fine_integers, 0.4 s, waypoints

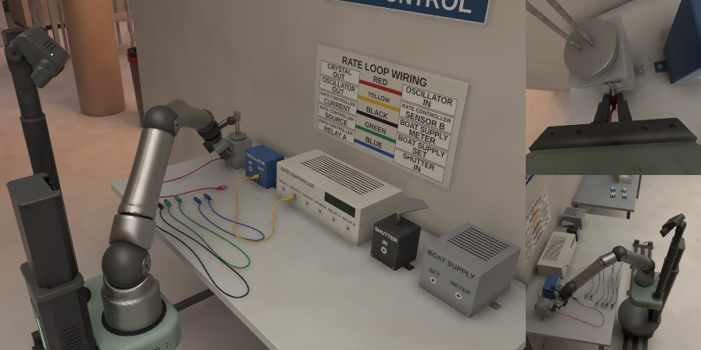R 623 461 54, 51 25 -82, -1 -96 -29, 13. Base. Camera -281 -996 846, 53 71 -46, 80 -60 0
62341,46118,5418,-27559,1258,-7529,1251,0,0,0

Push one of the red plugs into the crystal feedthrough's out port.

62309,46147,5420,-27586,1235,-7477,2451,0,29,0
